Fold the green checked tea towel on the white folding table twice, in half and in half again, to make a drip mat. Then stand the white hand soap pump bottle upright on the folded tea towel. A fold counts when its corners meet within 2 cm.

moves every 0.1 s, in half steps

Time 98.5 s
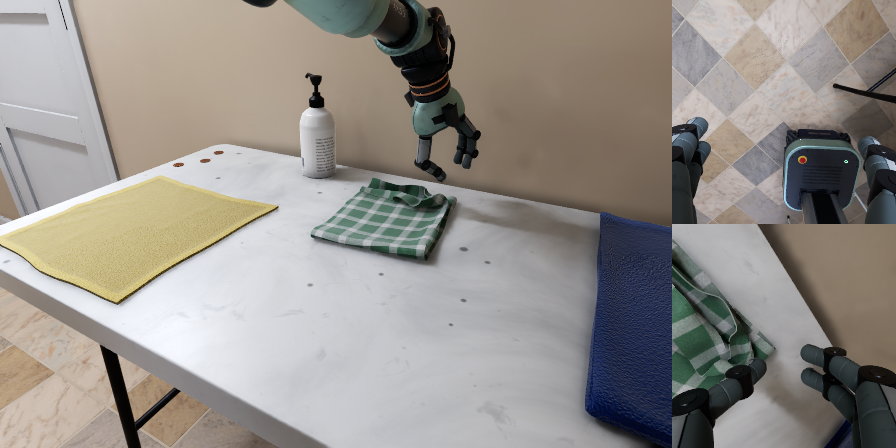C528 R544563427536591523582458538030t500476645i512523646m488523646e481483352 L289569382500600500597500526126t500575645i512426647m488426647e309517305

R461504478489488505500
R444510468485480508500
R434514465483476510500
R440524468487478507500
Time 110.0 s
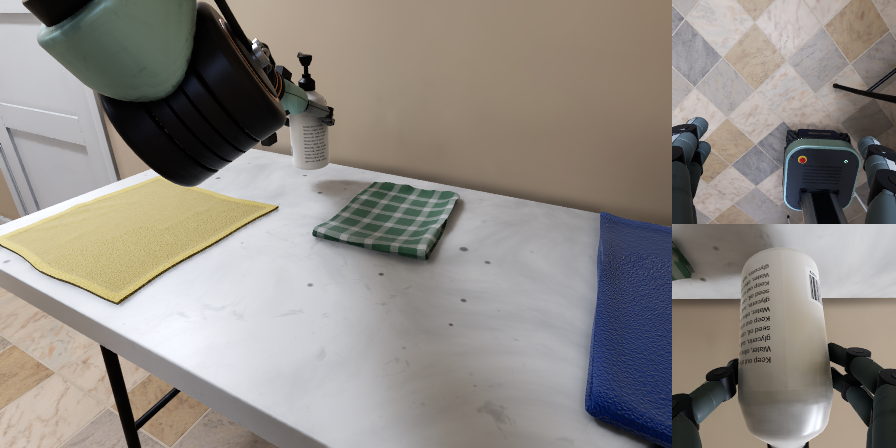C528 R483547449535550579409499541066t500458646i512542647m488541647e470512326 L289569382500600500597500526126t500575645i512426647m488426647e309517305

R574494425500510498500
R572494426500510498500
R572494426500512500500
R572494424500514500500
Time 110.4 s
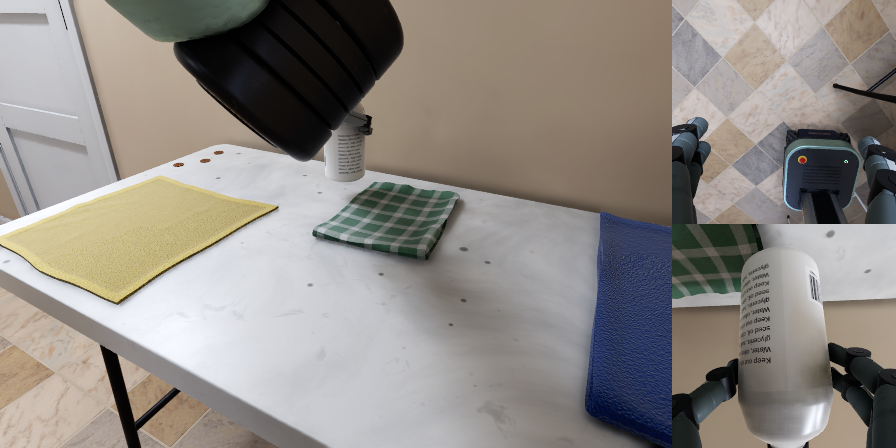C528 R500547433542550576413500549066t500458646i512542647m488541647e489503313 L289569382500600500597500526126t500575645i512426647m488426647e309517305

R570492426500516500500
R570494426500520500500
R565496433500522498500
R556502442500522498500
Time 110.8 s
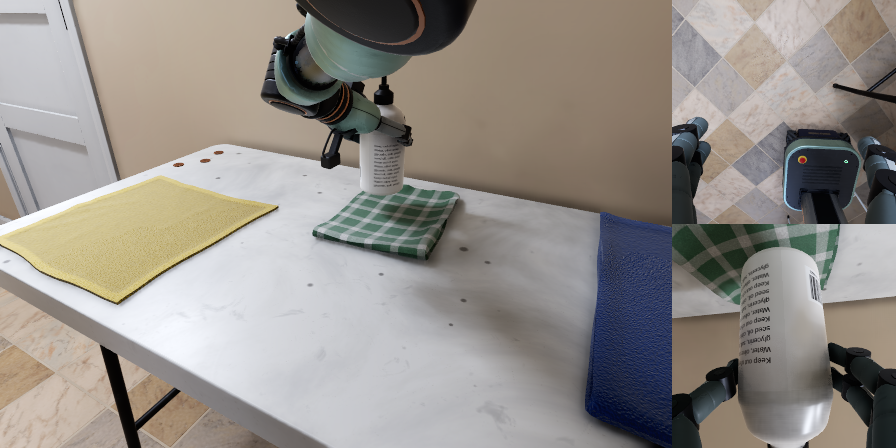C528 R515547418553550569421500561066t500458646i512542647m488541647e502488307 L289569382500600500597500526126t500575645i512426647m488426647e309517305

R536518460500510500500
R518534480500496500500
R507536491500492500500
R501528494500492500500
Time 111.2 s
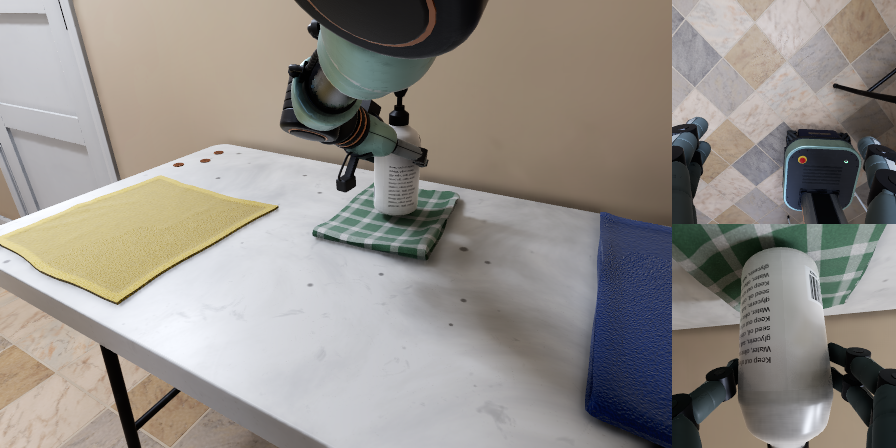C528 R519555415551550570420500560066t500458646i512542647m488541647e502488304 L289569382500600500597500526126t500575645i512426647m488426647e309517305

R498518496500492500500
R498514496500492500500
hold
R498498496
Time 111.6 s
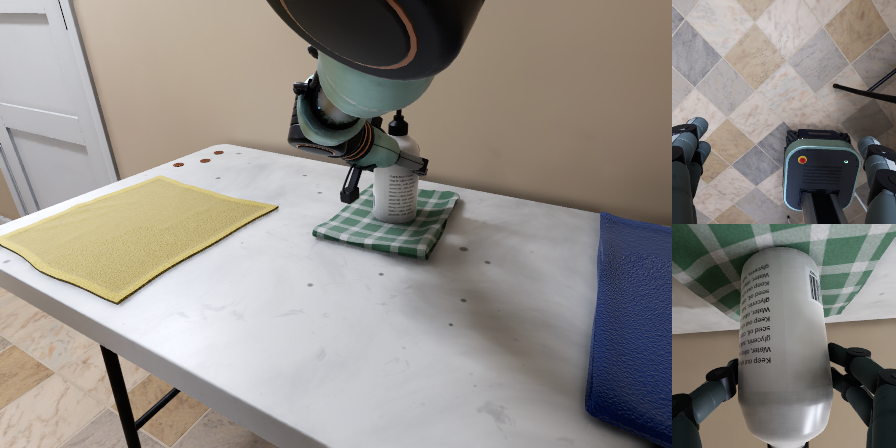C528 R519558414548550572417500556066t500458646i512542647m488541647e501491303 L289569382500600500597500526126t500575645i512426647m488426647e309517305

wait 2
R500498496t500513498i500490499m500488499
Rt500505500i500496500m500496500
R498496496t500499500i500501500m500501500
Rt500498500i500502500m500502500
Rt500497500i500503500m500503500
Rt500496500i500504500m500504500
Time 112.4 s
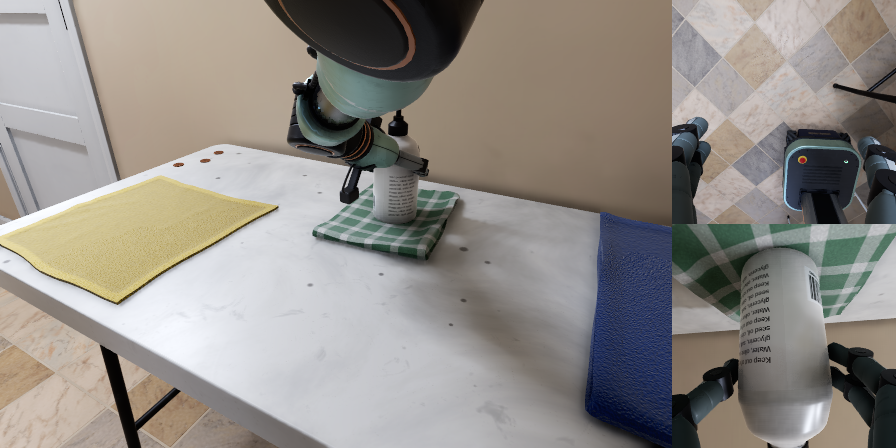C528 R518558414548550572417500556072t500455646i512545647m488544647e501491303 L289569382500600500597500526126t500575645i512426647m488426647e309517305

Rt500489500i500511500m500511500
Ri500509500
Ri500506500
hold
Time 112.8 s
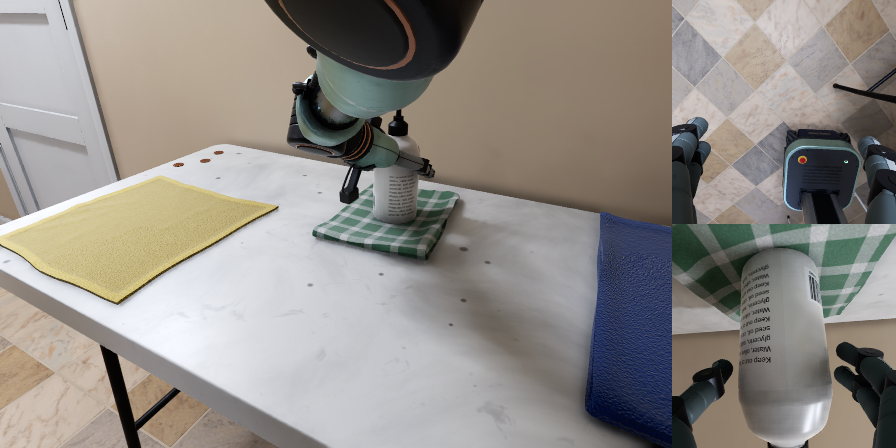C528 R518558414548550572417500556092t500445646i512554647m488553647e501491303 L289569382500600500597500526126t500575645i512426647m488426647e309517305

hold
hold
R498496496t500498500i500503500m500503500
R490492485
R481488470t500497500i500503500m500504500
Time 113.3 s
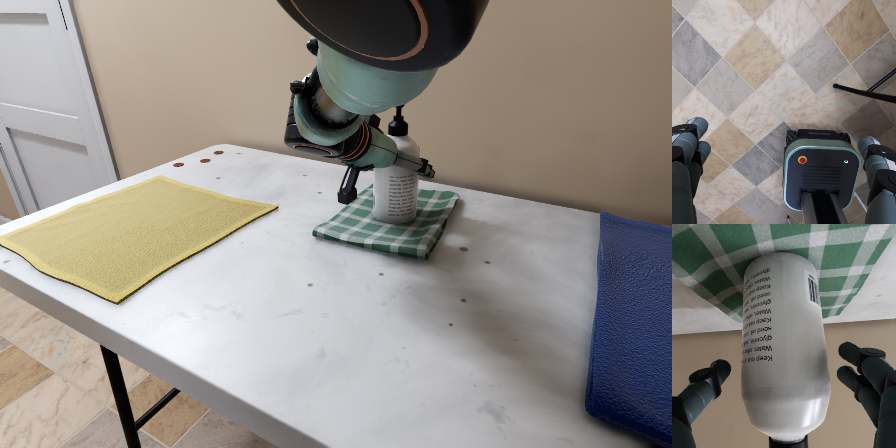C528 R517557412548550572417500556096t500443646i512556647m488556647e502490302 L289569382500600500597500526126t500575645i512426647m488426647e309517305

R474484463t500497500i500503500
R467482457502502498500t500497500m500503500
R456482448
R447480441500500498500t500498500i500502500m500502500
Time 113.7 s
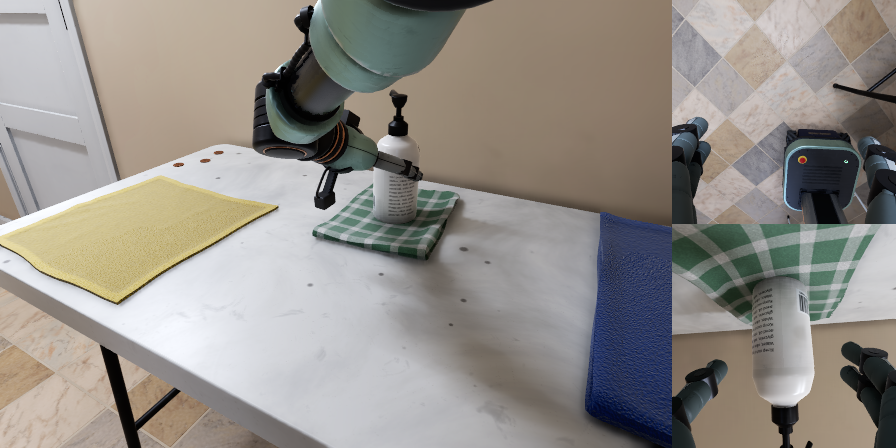C528 R509554402549549572418500557101t500440646i512558647m488559647e506483299 L289569382500600500597500526126t500575645i512426647m488426647e309517305

R447478439500500498500
R450480443t500498500
R459484454m500501500
R472488469
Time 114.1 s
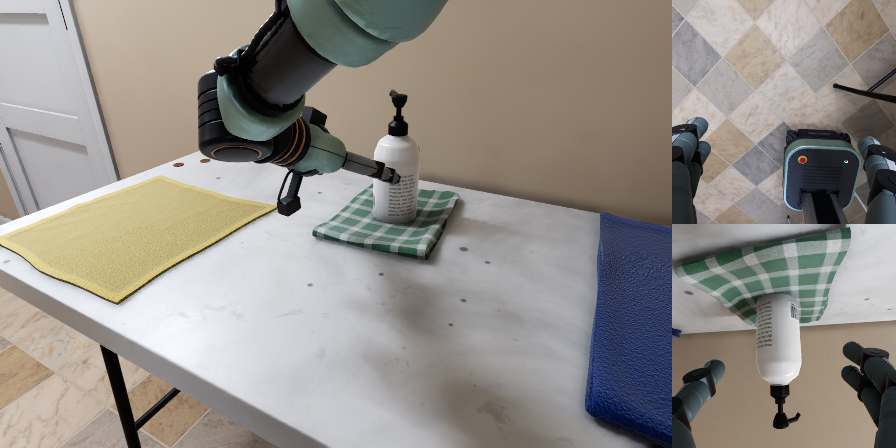C528 R499551392550549571418501557104t500438646i512560647m488560647e508477297 L289569382500600500597500526126t500575645i512426647m488426647e309517305

R484492484
hold
hold
hold
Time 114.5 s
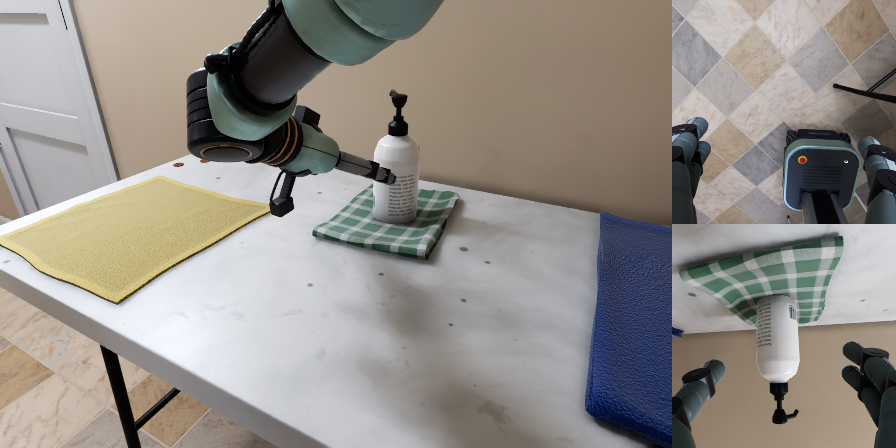C528 R498550391550549571418501557105t500438646i512560647m488560647e508477296 L289569382500600500597500526126t500575645i512426647m488426647e309517305

hold
hold
hold
hold
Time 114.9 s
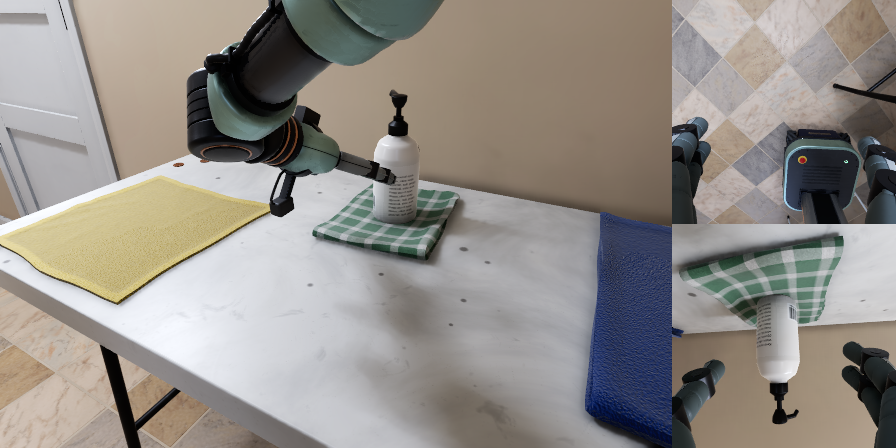C528 R498550391550549571418501557105t500438646i512560647m488560647e508477296 L289569382500600500597500526126t500575645i512426647m488426647e309517305

hold
hold
hold
hold
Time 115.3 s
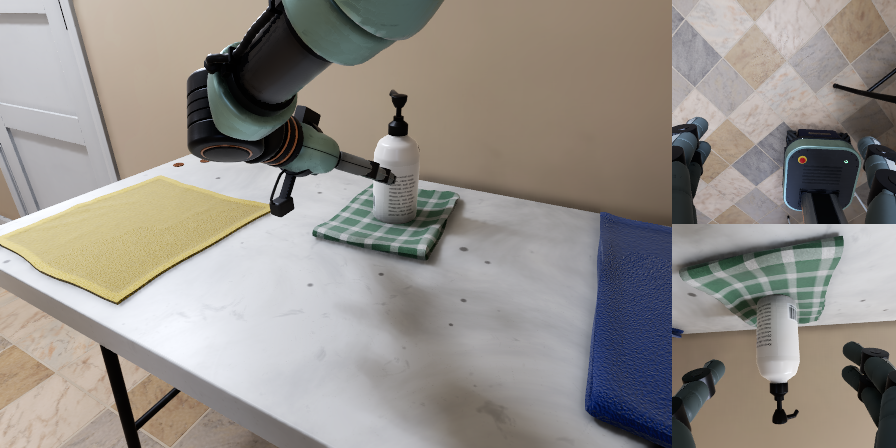C528 R498550391550549571418501557105t500438646i512560647m488560647e508477296 L289569382500600500597500526126t500575645i512426647m488426647e309517305

done
